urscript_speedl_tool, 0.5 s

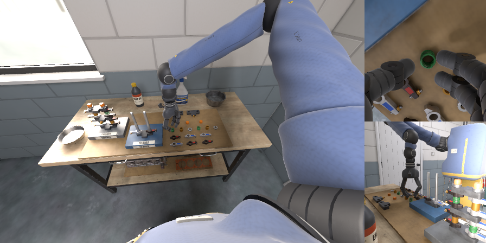R -69 590 531, -1 100 0, 57 1 82, 26, tips 0 -25 176, 15 23 178, -15 24 178. Base. Head -15 45. Camera 656, 0 72 70, 100 0 0

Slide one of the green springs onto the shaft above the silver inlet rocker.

speedl(in_tool([0.000, 0.000, 0.039, 0.00, 0.00, 0.00]), a=5)
rq_move(211)
set_thumb([0.000, 0.000, 0.000])
set_index([0.000, 0.000, 0.000])
set_middle([0.000, 0.000, 0.000])
set_base([0.000, 0.000, 0.000])
set_head([0.00, 0.00])
